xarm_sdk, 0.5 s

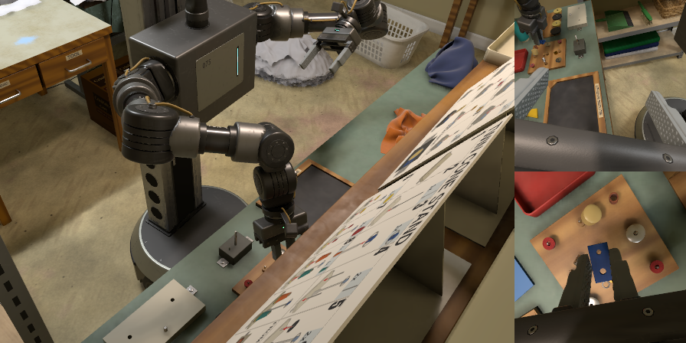R 609 -363 96, 32 -16 -93, -43 -90 0, 21. L 397 89 308, -9 -87 -48, -89 29 -36, 110. Base. Camera 913 -952 980, -41 61 -68, 81 58 4
right.set_servo_cartesian([608.8, -363.4, 95.7, 179.9, -20.8, -25.7])
right.set_gripper_position(165)
left.set_servo_cartesian([397.3, 89.0, 308.4, -142.9, -53.1, -139.3])
left.set_gripper_position(850)
base.move(0.0, 0.0, 0.0)

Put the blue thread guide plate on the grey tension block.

right.set_servo_cartesian([563.2, -362.8, 105.6, 179.7, -20.7, -47.4])
right.set_gripper_position(136)
left.set_servo_cartesian([397.0, 89.2, 308.6, -142.9, -53.0, -139.3])
